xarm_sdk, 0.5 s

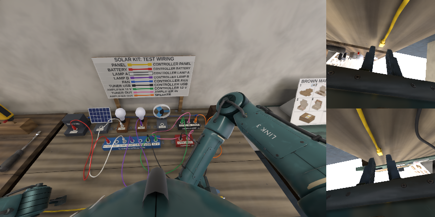R 188 -218 34, 1 -76 -65, 100 2 0, 25. L 180 514 34, -2 77 -64, -100 -2 0, 25. Base. Camera 113 -4 567, 75 -3 -66, -5 -100 0
right.set_servo_cartesian([187.5, -218.2, 33.6, -179.6, 49.8, 91.3])
right.set_gripper_position(193)
left.set_servo_cartesian([180.1, 514.1, 34.3, 179.6, 50.0, -89.2])
left.set_gripper_position(193)
base.move(0.0, 0.0, 0.0)

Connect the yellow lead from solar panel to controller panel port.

right.set_servo_cartesian([188.0, -227.9, 12.5, -179.7, 49.8, 91.2])
left.set_servo_cartesian([179.8, 525.3, 13.4, 179.6, 49.9, -89.3])
base.move(0.0, -0.1, 0.0)
